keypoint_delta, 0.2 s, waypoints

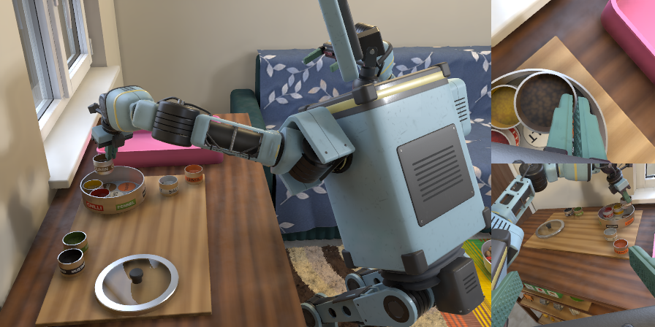R 236 429 1438, -77 30 -57, -58 6 81, 110. L -409 680 1290, -25 92 29, 75 -1 66, 4. Base. Camera 1625, 0 48 88, 100 -1 0

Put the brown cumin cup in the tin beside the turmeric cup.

R500500500 L500511500497500497503500503
